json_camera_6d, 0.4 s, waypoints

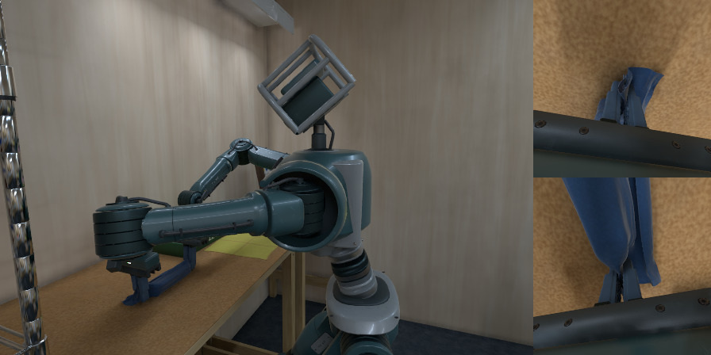R -246 280 1022, -3 100 7, -92 -5 39, 5. L -325 309 834, 5 97 22, -91 -5 40, 6. Base. Camera 434, -2 -99 -14
{"right": {"position": [-0.246, 0.280, 1.022], "rotation": [-0.397, 0.054, -0.916, -0.917, -0.052, 0.394], "gripper": 0.005}, "left": {"position": [-0.325, 0.309, 0.834], "rotation": [-0.403, 0.225, -0.887, -0.914, -0.048, 0.402], "gripper": 0.006}, "base": [0.000, 0.000, 0.000]}

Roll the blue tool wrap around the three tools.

{"right": {"position": [-0.245, 0.282, 1.023], "rotation": [-0.397, 0.054, -0.916, -0.917, -0.052, 0.394], "gripper": 0.000}, "left": {"position": [-0.325, 0.309, 0.835], "rotation": [-0.403, 0.225, -0.887, -0.914, -0.048, 0.403], "gripper": 0.007}, "base": [0.000, 0.000, 0.000]}
